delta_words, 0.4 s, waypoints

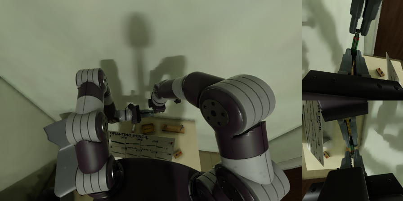R 22 548 385, -11 96 26, -19 -28 94, 10. L 1 610 399, 95 21 23, 17 27 -95, 12. Base. Camera 973, 0 78 63, 100 0 0

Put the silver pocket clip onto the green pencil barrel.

R left 2 down 6 close 2 L right 0 close 12 B500500500
